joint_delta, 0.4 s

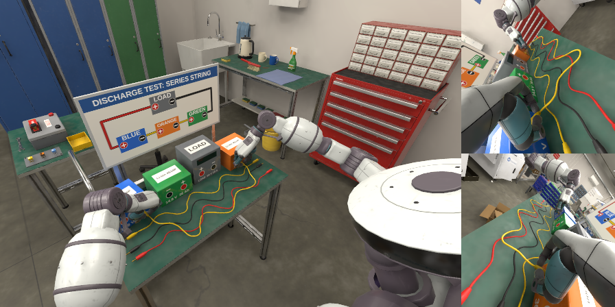R joints 96 49 -47 93 95 -78 -58, 802 -243 845, 21 0 -98, 4 100 1, 0, tips 24 43 133, 27 70 136, 9 56 78. L joints 95 50 -46 95 87 -70 -56, 831 240 846, 36 4 -93, -11 99 0, 0, tips 25 -43 133, 27 -71 135, 9 -56 78. Torso joints 271. Base. Camera 207 376 1571, 58 -54 -61, -67 -74 1

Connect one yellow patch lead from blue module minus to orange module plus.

R484514508532470542491500t501504498i501495497m500500500 L500499500499500500499501t501492496i502508496m500500500 B500500500
